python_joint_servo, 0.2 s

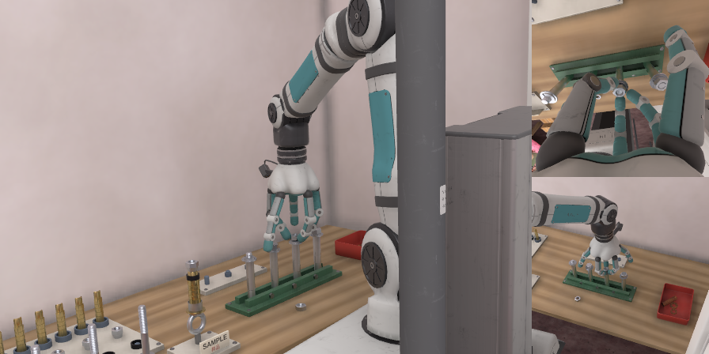R joints 27 1 119 0 60 131, 430 -191 936, 0 0 -100, -93 -38 0, 20, tips 0 -18 147, 89 -28 145, 10 15 146, -11 15 146, -91 -29 145. Torso joints 538. Camera -417 850 1337, 65 -73 -20, -76 -65 -5
arm.servo_j([0.477, 0.018, 2.078, -0.003, 1.041, 2.279])
arm.gripper.move(0.020)
arm.move_thumb(0.000, -0.018, 0.147)
arm.move_index(0.089, -0.028, 0.145)
arm.move_middle(0.010, 0.015, 0.146)
arm.move_ring(-0.011, 0.015, 0.146)
arm.move_little(-0.091, -0.029, 0.145)
torso.move(0.538)

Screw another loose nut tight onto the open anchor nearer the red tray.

arm.servo_j([0.477, 0.018, 2.080, -0.002, 1.039, 1.816])
arm.gripper.move(0.026)
arm.move_thumb(0.000, -0.021, 0.146)
arm.move_index(0.091, -0.029, 0.144)
arm.move_middle(0.012, 0.017, 0.146)
arm.move_ring(-0.013, 0.017, 0.146)
arm.move_little(-0.092, -0.029, 0.144)
